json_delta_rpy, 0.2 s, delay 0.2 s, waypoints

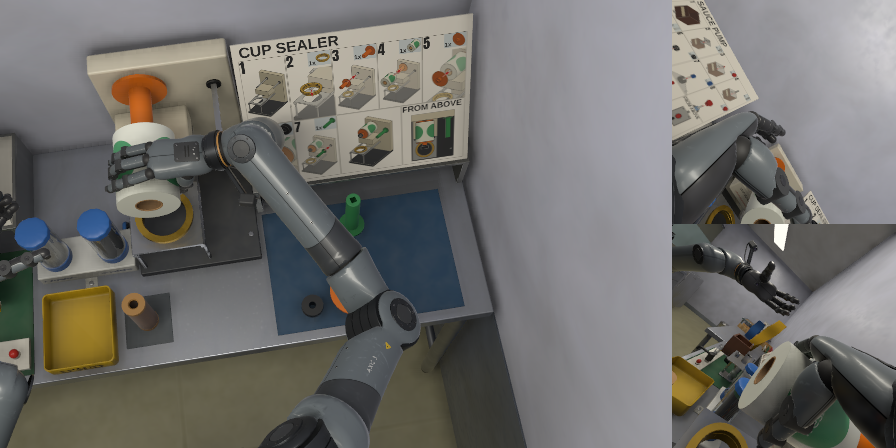R 624 -175 1052, 23 55 -80, 23 77 59, 96, tips 16 -12 122, 30 111 121, 6 104 125, -18 105 122. L 563 8 1203, 28 -95 16, -96 -27 9, 96, tips 17 13 122, 29 -106 123, 6 -107 125, -18 -107 121. Base. Camera 15 -227 2228, 32 -16 -93, -44 -90 1

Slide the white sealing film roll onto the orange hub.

{"right": {"position": {"x": 2.6, "y": -2.2, "z": 3.0}, "rotation": {"roll": -0.4, "pitch": -0.6, "yaw": -1.0}, "grip": 0.91, "thumb": {"thumb_x": -2.5, "thumb_y": 30.0, "thumb_z": 2.0}, "index": {"index_x": -1.2, "index_y": -27.5, "index_z": 6.2}, "middle": {"middle_x": 0.0, "middle_y": -21.9, "middle_z": -0.4}, "ring": {"ring_x": -1.0, "ring_y": -8.1, "ring_z": 2.0}}, "left": {"position": {"x": -1.5, "y": 0.3, "z": 0.8}, "rotation": {"roll": 0.0, "pitch": -0.1, "yaw": 0.0}}}
